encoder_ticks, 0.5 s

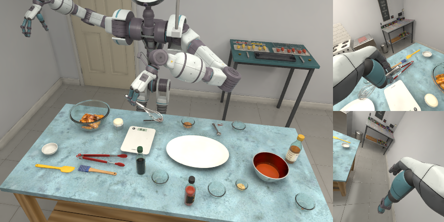R joints 111 131 -67 116 94 -86 5, 191 -738 450, 1 0 -100, 94 -34 1, 119, tips 21 -14 152, 30 130 154, 6 130 155. L joints 75 49 -54 124 59 -79 64, 617 89 324, 0 -29 -96, -99 13 -4, 14, tips 22 -39 153, 30 -73 154, 7 -73 154. Torso joints 561. Base. Camera 1605 468 1060, -78 -16 -61, -22 97 3
3311,3537,1290,3367,3122,1074,2100,119,21,-14,152,30,130,154,6,130,155,2899,2608,1431,3455,2722,1144,2774,14,22,-39,153,30,-73,154,7,-73,154,561,0,0,2048

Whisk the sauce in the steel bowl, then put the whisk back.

3310,3536,1289,3367,3121,1075,2100,119,21,-14,152,30,130,154,6,130,155,2967,2438,1350,3406,2715,1104,2685,0,28,-72,140,29,-52,144,7,-60,147,562,0,0,2048
